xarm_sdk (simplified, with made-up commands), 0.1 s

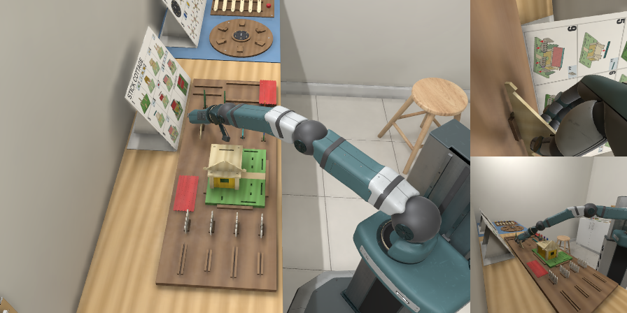R 214 -826 65, -40 -55 -73, 81 -59 0, 16, tips 15 31 124, 21 62 125, 5 62 125. Base. Camera 759 249 1258, -35 -54 -76, -84 54 1
arm.set_servo_cartesian([214.1, -826.4, 64.5, 179.6, 43.0, 53.7])
arm.set_gripper_position(142)
arm.move_thumb(15.1, 31.1, 124.4)
arm.move_index(21.5, 62.3, 125.0)
arm.move_middle(4.6, 62.1, 125.2)
base.move(0.0, 0.0, 0.0)

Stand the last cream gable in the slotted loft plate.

arm.set_servo_cartesian([214.3, -826.4, 64.5, 179.7, 43.0, 53.7])
arm.set_gripper_position(65)
arm.move_thumb(15.1, 36.1, 124.4)
arm.move_index(21.4, 58.3, 125.0)
arm.move_middle(3.6, 57.1, 125.2)
